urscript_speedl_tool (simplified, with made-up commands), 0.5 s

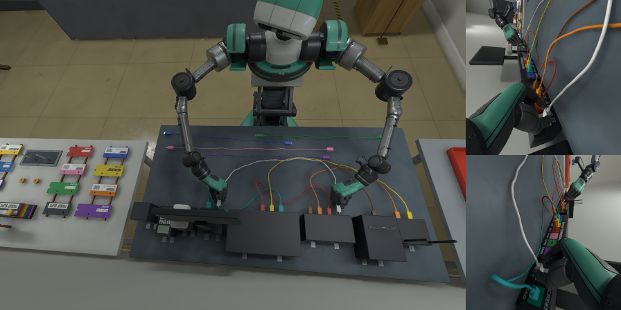R -134 893 193, -6 72 -69, 100 0 -9, 5, tips 16 32 124, 16 59 126, 7 45 64, -10 43 57, -22 41 51. L 358 892 162, -4 73 -69, 100 0 -6, 4, tips 15 -33 124, 16 -59 126, 7 -45 64, -10 -43 57, -22 -42 51. Base. Camera 939, -8 91 41, 100 8 0

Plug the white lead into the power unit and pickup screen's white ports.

right: speedl(in_tool([-0.003, 0.001, 0.001, -0.06, 0.00, -0.06]), a=5)
right: rq_move(255)
right: set_thumb([-0.003, 0.000, 0.000])
right: set_index([0.000, -0.002, -0.001])
right: set_middle([0.000, 0.000, 0.000])
right: set_ring([0.000, 0.000, 0.000])
right: set_little([0.000, 0.000, 0.000])
left: speedl(in_tool([-0.005, -0.001, 0.003, 0.00, 0.00, 0.00]), a=5)
left: rq_move(255)
left: set_thumb([0.000, 0.000, 0.000])
left: set_index([0.000, 0.000, 0.000])
left: set_middle([0.000, 0.000, 0.000])
left: set_ring([0.000, 0.000, 0.000])
left: set_little([0.000, 0.000, 0.000])
set_base([0.000, 0.000, 0.000])
